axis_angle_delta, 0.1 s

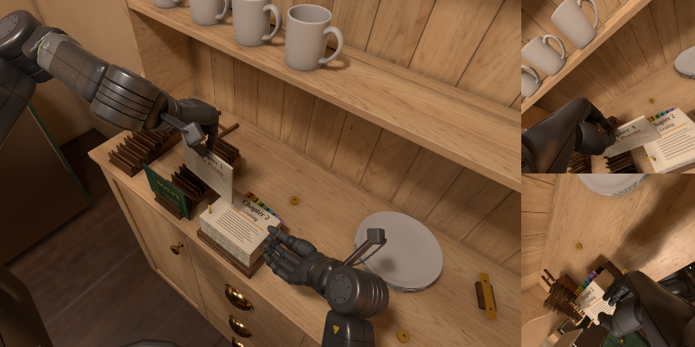R 483 -74 136, -10 99 -5, 26 -2 -97, 19, tips 16 30 124, 21 66 125, 4 63 125, -12 63 121, -28 63 109. L 452 104 265, 9 3 -100, -97 -23 -9, 0, tips 14 -40 124, 16 -54 126, 7 -45 63, -10 -42 56, -22 -41 51. Base. Camera 219 -300 726, 45 47 -76, 75 -66 3

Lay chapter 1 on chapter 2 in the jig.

right position: 0.0 0.5 1.4; rotation: 0.19 -0.98 0.07 14.1; gripper: 1.9; thumb: 0.0 0.0 0.0; index: 0.0 -0.1 0.0; middle: 0.0 0.1 0.0; ring: 0.0 0.1 0.0; little: 0.0 0.3 0.0
left position: 1.1 -4.1 0.0; rotation: -0.04 -0.28 0.96 1.6; thumb: 0.3 -1.4 -0.5; index: 0.3 1.4 -0.5; middle: 0.0 0.0 0.0; ring: 0.0 0.0 0.0; little: 0.0 0.0 0.0
base: 0.0 0.0 0.0
